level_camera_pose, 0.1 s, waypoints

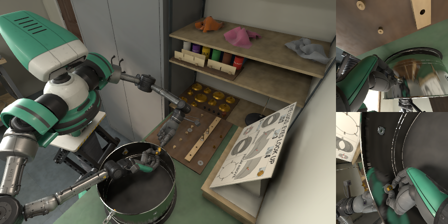R -53 725 506, 49 1 87, 52 80 -30, 0, tips 18 35 106, 19 55 107, 6 45 63, -10 43 56, -22 42 51. L -29 717 540, -49 0 -87, 27 -95 -15, 0, tips 16 -40 124, 17 -55 126, 7 -45 63, -10 -43 56, -22 -42 51. Base. Camera 833, 0 68 73, 100 0 0
R487681376549501587552580470000t500500500i500500500m500500500r500500500l500500500 L493679385451500413527405485000t500500500i500500500m500500500r500500500l500500500 B500500500

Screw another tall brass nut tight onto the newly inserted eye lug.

R487681376548502588552580470000t501505498i501493497m500499500l501498501 L493679385451500413546415474000t501494498i500507497
